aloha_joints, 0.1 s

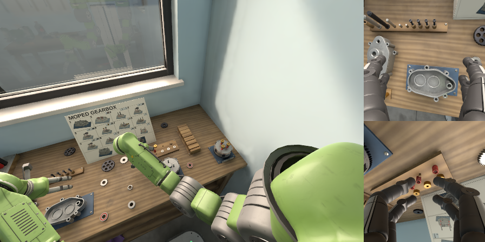R joints -30 9 38 59 120 116 109, 580 -16 77, 33 -23 -92, 52 85 -2, 30, tips 18 -22 147, 18 23 147, -18 23 147, -18 -23 146. L joints 26 -26 76 67 145 114 -153, 512 394 165, 40 15 -91, 3 -99 -15, 126, tips 18 74 147, 18 -74 147, -18 -74 147, -18 74 147. Torso joints 787. Base. Camera 108 -31 775, 63 -28 -72, -41 -91 0
[0.448, -0.452, 1.334, 1.176, 2.530, 1.983, -2.665, 1.00, 0.018, 0.074, 0.147, 0.018, -0.074, 0.147, -0.018, -0.074, 0.147, -0.018, 0.074, 0.147, -0.521, 0.155, 0.666, 1.030, 2.093, 2.027, 1.895, 0.23, 0.018, -0.022, 0.147, 0.018, 0.023, 0.147, -0.018, 0.023, 0.147, -0.018, -0.023, 0.146, 0.787, 0.000, 0.000, 0.000]

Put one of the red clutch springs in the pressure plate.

[0.448, -0.452, 1.334, 1.176, 2.530, 1.984, -2.665, 1.00, 0.018, 0.074, 0.147, 0.018, -0.074, 0.147, -0.018, -0.074, 0.147, -0.018, 0.074, 0.147, -0.529, 0.207, 0.594, 1.007, 2.165, 1.898, 1.924, 0.23, 0.018, -0.023, 0.147, 0.018, 0.023, 0.147, -0.018, 0.023, 0.147, -0.018, -0.022, 0.146, 0.787, 0.000, 0.000, 0.000]
